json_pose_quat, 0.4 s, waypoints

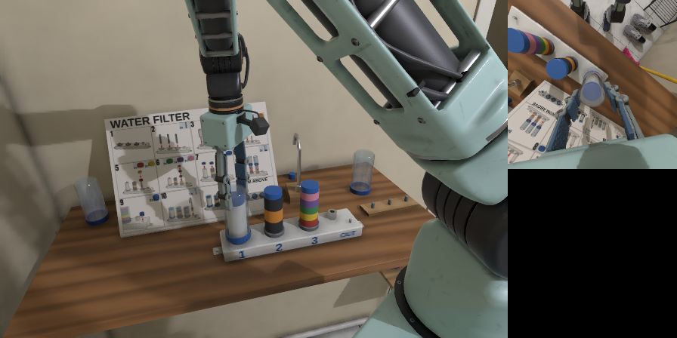R 459 -4 1013, 0 0 -100, -35 94 0, 54. Base. Camera 0 335 1367, 67 -58 -47, -68 -74 -5
{"arm": {"position": [0.459, -0.004, 1.013], "rotation": [0.002, -0.177, 0.984, 0.000], "gripper": 0.054}, "base": [0.000, 0.000, 0.000]}

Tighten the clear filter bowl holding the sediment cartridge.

{"arm": {"position": [0.459, -0.004, 1.012], "rotation": [0.002, -0.178, 0.984, 0.000], "gripper": 0.065}}
